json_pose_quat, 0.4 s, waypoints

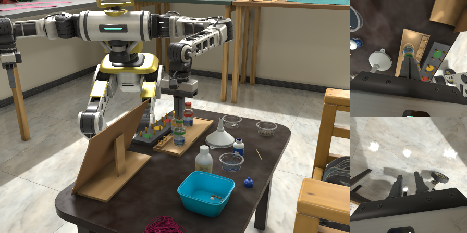R 361 -339 173, 0 -1 -100, -86 -51 0, 30. L 506 296 120, 0 0 -100, -38 -92 0, 2. Base. Camera 1608 360 586, -92 -7 -39, -7 100 -1
{"right": {"position": [0.361, -0.339, 0.173], "rotation": [0.001, 0.868, -0.497, 0.003], "gripper": 0.030}, "left": {"position": [0.506, 0.296, 0.120], "rotation": [0.001, 0.981, -0.195, -0.001], "gripper": 0.002}, "base": [0.000, 0.000, 0.000]}

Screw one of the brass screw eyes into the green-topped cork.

{"left": {"rotation": [0.001, 0.982, -0.189, -0.001], "gripper": 0.023}}
